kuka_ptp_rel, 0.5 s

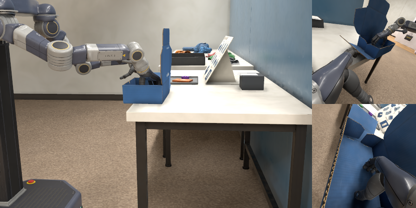R joints 14 70 -72 46 87 -59 -42, 637 -24 797, 1 0 -100, 43 90 0, 72, tips 15 2 124, 21 90 125, 4 88 125, -13 91 121, -28 91 108. L joints 53 49 -35 49 91 -99 -30, 501 308 827, -31 -75 -59, -89 44 -9, 96, tips 15 36 106, 21 -129 107, 4 -130 108, -13 -131 104, -30 -124 84. Torso joints 489. Base. Camera 853 -1531 1090, -12 97 -21, 99 12 -1

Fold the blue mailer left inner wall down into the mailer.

R: PTP_REL {A1 0.03, A2 0.00, A3 -0.01, A4 0.06, A5 -0.01, A6 0.00, A7 0.03}
R: GRIP(70.5)
R: SET_thumb({thumb_x 0.0, thumb_y -1.3, thumb_z 0.2})
L: PTP_REL {A1 -5.86, A2 8.03, A3 -0.92, A4 -1.55, A5 -0.88, A6 -3.29, A7 -11.45}
L: SET_index({index_x -0.2, index_y -1.0, index_z -0.4})
